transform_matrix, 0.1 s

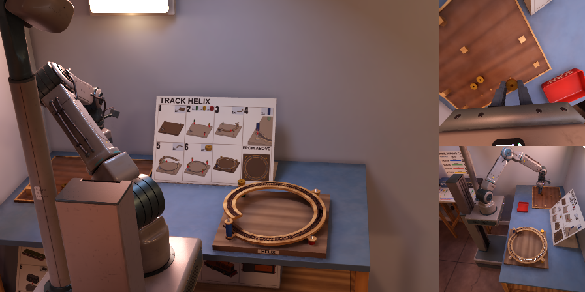R 539 301 130, 1 0 -100, -46 -89 0, 23. Base. Camera -1141 -486 1039, 88 20 -44, 20 -98 -5
matrix: 0.886 -0.463 0.006 0.539 -0.463 -0.886 -0.003 0.301 0.006 -0.001 -1.000 0.130; gripper: 0.023
base: 0.000 0.000 0.000

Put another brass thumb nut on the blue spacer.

matrix: 0.987 -0.158 -0.002 0.512 -0.158 -0.987 -0.007 0.243 -0.001 0.007 -1.000 0.138; gripper: 0.000
